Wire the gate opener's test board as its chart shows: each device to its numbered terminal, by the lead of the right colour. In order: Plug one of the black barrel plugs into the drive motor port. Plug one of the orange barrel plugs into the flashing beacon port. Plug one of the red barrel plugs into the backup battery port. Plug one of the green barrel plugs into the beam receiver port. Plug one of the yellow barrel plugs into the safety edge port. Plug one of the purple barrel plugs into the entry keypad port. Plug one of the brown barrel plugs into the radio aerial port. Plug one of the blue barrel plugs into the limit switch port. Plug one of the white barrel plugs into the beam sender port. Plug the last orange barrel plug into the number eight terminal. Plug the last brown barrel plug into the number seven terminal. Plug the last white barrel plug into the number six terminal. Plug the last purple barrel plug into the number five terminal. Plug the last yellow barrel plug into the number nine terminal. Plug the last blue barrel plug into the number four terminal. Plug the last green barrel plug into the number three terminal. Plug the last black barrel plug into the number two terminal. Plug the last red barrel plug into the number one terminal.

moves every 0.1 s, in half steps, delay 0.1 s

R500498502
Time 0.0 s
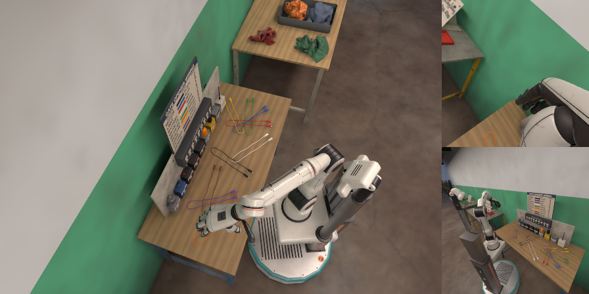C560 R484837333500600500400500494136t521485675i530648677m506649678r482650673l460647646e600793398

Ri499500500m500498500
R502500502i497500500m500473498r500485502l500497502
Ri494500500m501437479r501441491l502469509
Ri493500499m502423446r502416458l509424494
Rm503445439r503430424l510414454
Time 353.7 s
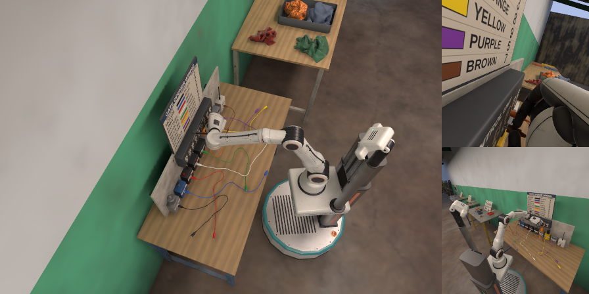C560 R460894514471587539530469590000t524551655i526579656m509564589r486561579l469560572e572822442

R496496499t502515493i503485491
R492496500
R487496502t503516493i503484491
R485496503
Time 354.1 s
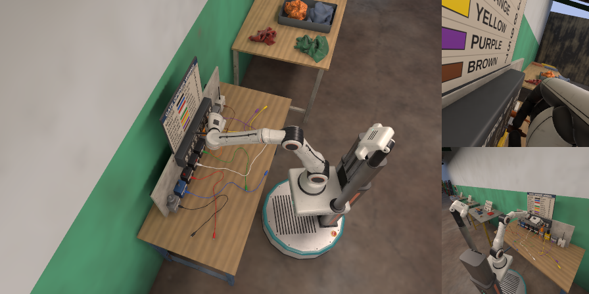C560 R460894515471587539530469590000t523552654i526579656m509564589r486561579l469560572e571823442

R485496503
R485496503
R485496503
R485496503
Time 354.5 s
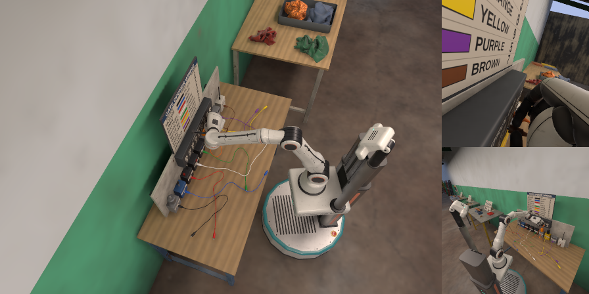C560 R458893515471587539530469590000t521552654i527580657m509564589r486561579l469560572e570824442

hold
hold
hold
R496498499
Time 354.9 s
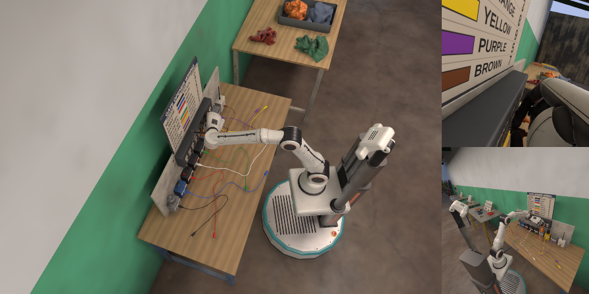C560 R457893515471587539530469590000t520553654i527580657m509564589r486561579l469560572e569824442

R503498496
R505498495
R507496495t505515492
hold
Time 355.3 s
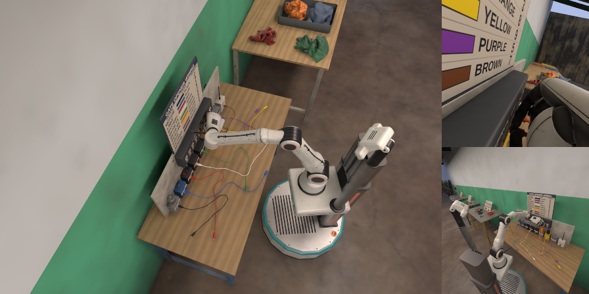C560 R457894515471587540530469590000t522553654i527580657m509564589r486561579l469560572e570823442

hold
Rt502510495i501489494
Rt500502499i500497499
Rt500499500i500501500
Rt500498500i500502500
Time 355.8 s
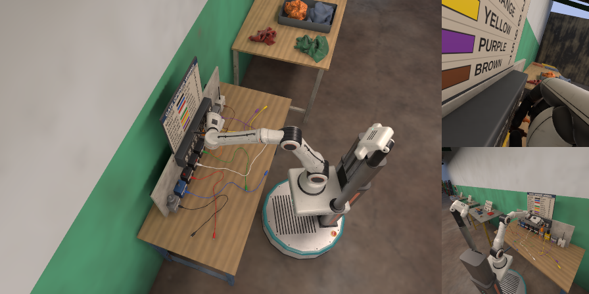C560 R458893515471587539530469590000t522552655i527580658m509564589r486561579l469560572e570823442

Rt500498500i500502500
Rt500497500i500503500
Rt500496500i499505500m500499504r500499502l500499502
Rt501497500m500499508r500495505l501497507
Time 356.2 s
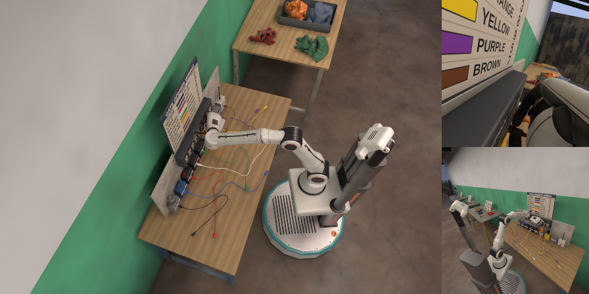C560 R458893515471587539530469590003t522549655i527583658m509564589r486561579l469560572e570823442

Rt502499500i499502499m500499508r500497508l500498505
Rt502500500i499500499m500500508r500499505l501498507
R506500499m500499507r500500504l500500504
R515504499i499500500m500499507r500500503l500500502
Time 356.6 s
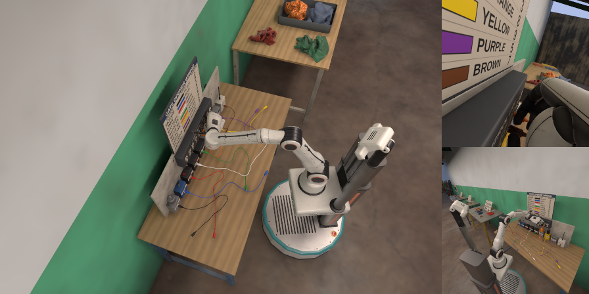C560 R458893515471587539530469590006t524547655i526586657m509563600r486557587l469557580e570823442

R523506496r500500503l500500502
R527506495r500500503
R526504493r500500503l501500502
R515502495r500500503l501499501
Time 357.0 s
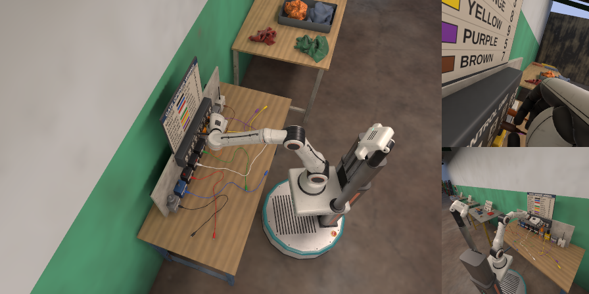C560 R462895514471587540530469590005t524547655i525586657m509562605r486557591l469557583e573821441

Rl501499501
hold
Rl500499501
Rt500504500i500496500
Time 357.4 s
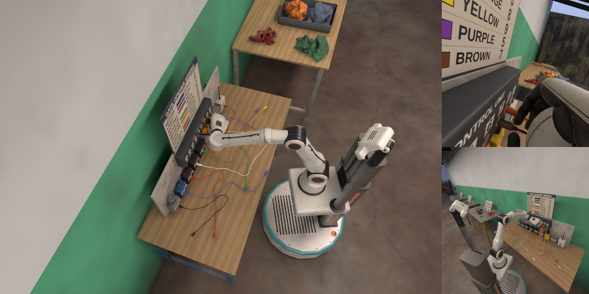C560 R463895513471587539530469590005t524547655i525586657m509562605r486557593l470556584e574821441

Rt500505500i500495500
Ri501495500
Rt500503500i501495500
Rt500503500i501495500
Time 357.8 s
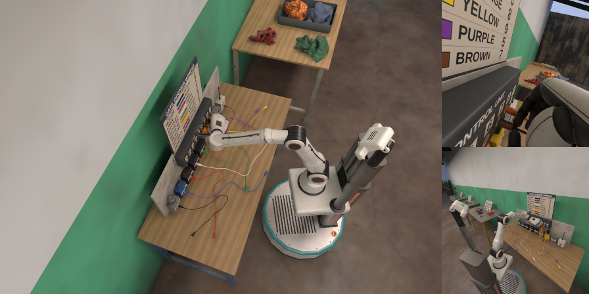C560 R463895514471587539530469590000t524552655i526582657m509562605r486557593l469555584e574821441

Rt500503500i500495500
Rt500499500i500499499
Rt501505497i501493496m500500498r500500498l501501498
Rt501511494i502488493m500499495r500500496l501501496
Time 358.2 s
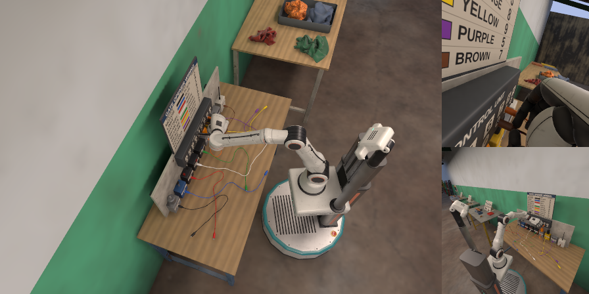C560 R463895514471587539530469590000t524553655i526579657m509562605r486557593l469555584e574821441

Rt502514493i503485492r500500496
R502498500t501511495i502489494m500500495r500500496l501501496
R500498502t501507497i501493497m500500495r500500496l501501497
R496496501i501492496r500500496l501501497
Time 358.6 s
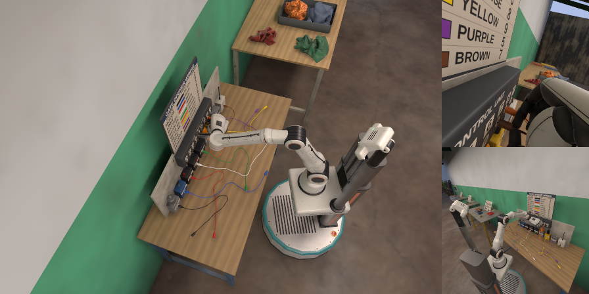C560 R463895514471587539530469590000t524554654i526577656m509562599r486557588l470557579e574821441

R490494500t502510496i502491495m500500496r500501496l500501497
R485494501t502512495i502489494m500500496r500501496l500501497
R487500505t502513494i502487493m500500496r499501496l500501497
R488502508t503515493i503486492m500501496r499501497l500501497
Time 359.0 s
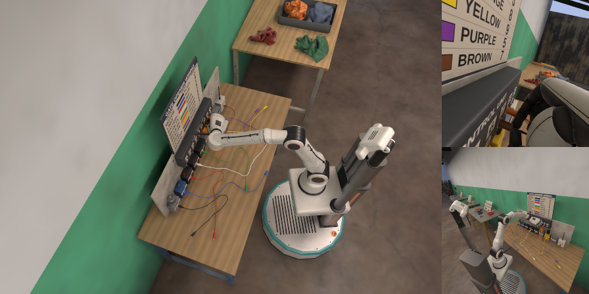C560 R462895514471587539530469590000t523555654i526577656m509562593r486558583l470558575e573821441

R487498504t503516492i503485491r499501497
R485496501m500502498r500502498l500501498
R485500503m500502498
R483500505r500502499
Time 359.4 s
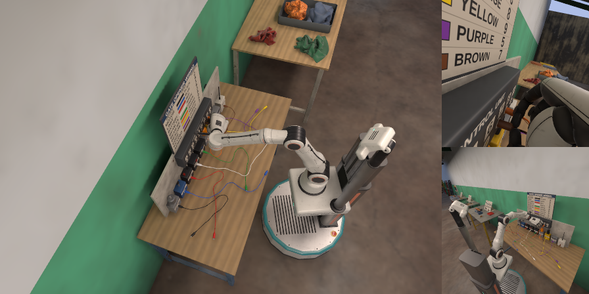C560 R463895514471587540531470590000t524555654i530577656m509563590r486559580l469559573e573821441

R482496500
R482494496
R486496497
R491498496
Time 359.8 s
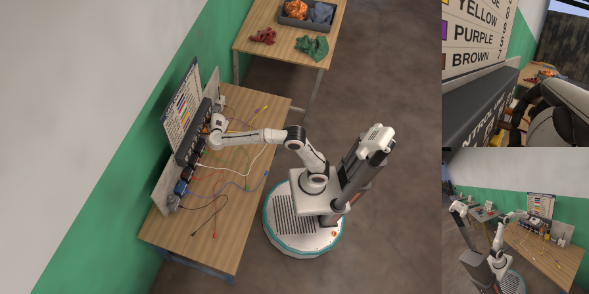C560 R463895515471587540532470590000t524555654i531577656m509564589r486560579l469560572e573821442

R495498495
R497496495
R497496495
hold
